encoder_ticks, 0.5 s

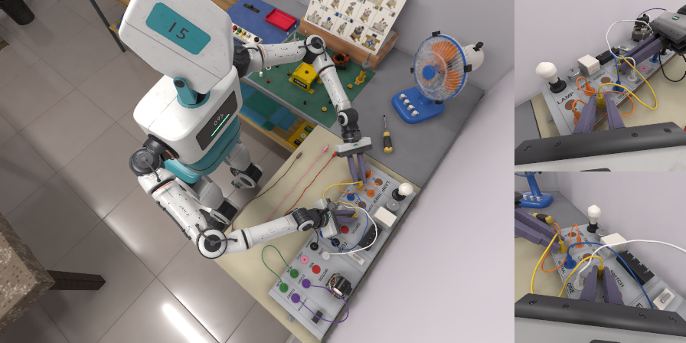R joints 74 19 -92 71 -120 24 21, 674 51 51, 57 58 -58, 71 -70 0, 14. L joints 72 55 -92 89 -83 18 -21, 637 196 53, 61 -55 -57, -67 -74 -1, 22. Torso joints 328. Base. Camera 564 -332 1096, -26 31 -91, 84 54 -6
2885,2265,998,2859,687,2325,2285,14,2870,2679,996,3058,1106,2257,1813,22,328,0,0,2048

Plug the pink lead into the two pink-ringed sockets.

2886,2280,1003,2884,672,2334,2299,18,2871,2688,996,3067,1106,2260,1814,18,328,0,0,2048
